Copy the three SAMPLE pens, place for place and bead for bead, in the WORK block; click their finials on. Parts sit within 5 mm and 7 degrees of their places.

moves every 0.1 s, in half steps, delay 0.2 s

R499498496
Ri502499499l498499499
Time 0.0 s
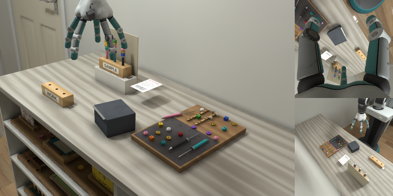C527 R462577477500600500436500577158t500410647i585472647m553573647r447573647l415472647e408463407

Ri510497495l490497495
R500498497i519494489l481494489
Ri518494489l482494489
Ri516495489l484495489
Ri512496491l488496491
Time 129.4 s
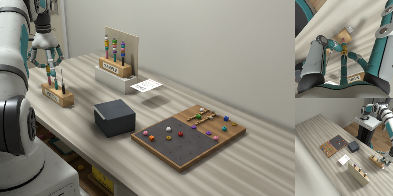C527 R400625556500600500572500570021t500481632i613463629m511515633r489515632l388463630e416541456

R549442482500502500500
R579462470500506500500i502499498
R606490458500508500500
R618506452500508500500
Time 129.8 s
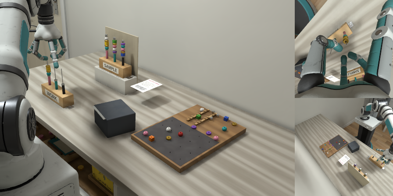C527 R410613552500600500573500568021t500481632i609464632m511515633r489515632l388463629e421533452

R617510448499508498500i504499496
R613512445499510498500
R612514444500510500500
R612516439500508500500
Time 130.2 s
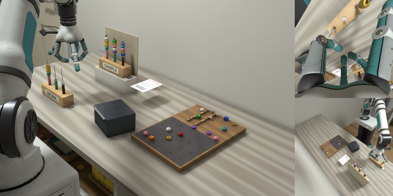C527 R436616541500600500578500563021t500481632i610464632m511515633r489515632l388463629e431523443

R609518436499508498500
R608518435499508498500
R607520433500508497500
R605522430500510497500
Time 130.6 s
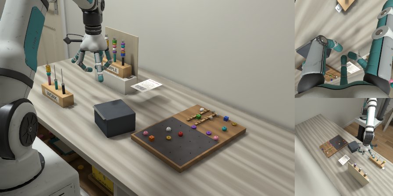C527 R458620529500600500581500559021t500481632i610464632m511515633r489515632l388463629e440518436

R602524429500510500500
R599524426500508500500
R598526424499508498500
R596528421499508498500
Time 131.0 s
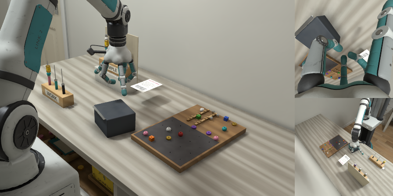C527 R481625514500600501585500553021t500481632i610464632m511515633r489515632l388463629e449515429

R595530419500510500500
R591532417500510500500
R588534417499508498500
R579534421499508498500
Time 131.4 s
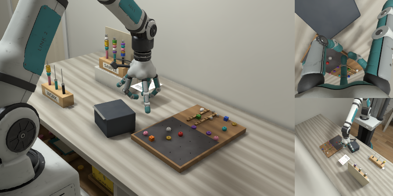C527 R505633495499600501589500546021t500481632i610464632m511515633r489515632l388463629e457514424

R567532429499506498500
R549524445499504498500
R533516464
R516506481
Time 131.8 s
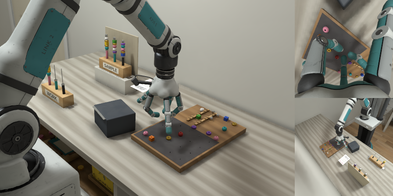C527 R518640481500600500591500542021t500481632i610464632m511515633r489515632l388463629e464516420

hold
R499498498502502499500
hold
R499498498500500500500
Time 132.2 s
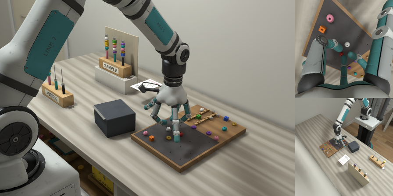C527 R522641477500600500591500542021t500481632i610464632m511515633r489515632l388463629e465516420

R500500500
R501512504
R500524510
R499528508
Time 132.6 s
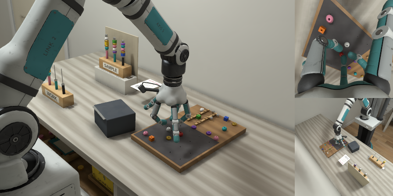C527 R522643478500600500591500541021t500481632i610464632m511515633r489515632l388463629e466517420

R499526506
R498522501
R499518498
R500510497
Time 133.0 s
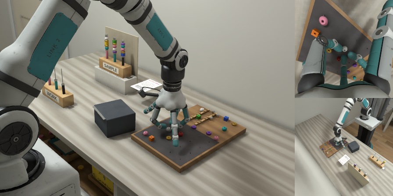C527 R521648480500600500591500541021t500481632i610464632m511515633r489515632l388463629e468520423

hold
hold
Rt500501500i503499497m499499500r501499500
Rt500504500m497496500r503496500
hold
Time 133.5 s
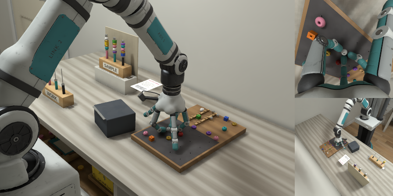C527 R521650480500600500591500541020t500482632i610464631m511515633r490514632l388463629e469520424

Rt500504500i502499498m497496500r503496500
Rt500501499m499499499r501499499
Rt500503498i499500500m498497498r502498498l503501502
Rt500506496i496501503m497495496r503496496l506502505
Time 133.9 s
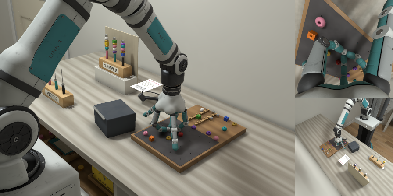C527 R521650480500600500591500541013t500485632i611464631m508512633r492511632l388463630e469520424

Rt500506496i494502505l506502505
R500496497i495502504r503495496l506502505
R500482497i497501502m496495496r503495497l506502505
R496462501i498501501l506502505
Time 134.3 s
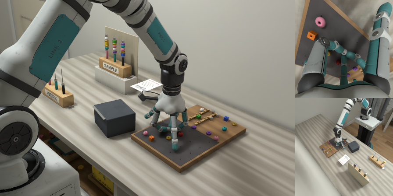C527 R521650480500600500591500541012t500486632i601467639m508511632r493511632l395466635e469520424

R478444511500498500500t500506496l506502504
R458432523500496500500l506502504
R434430538500496500500i503499498m496496496l506502504
R415434549500494500500l506502504
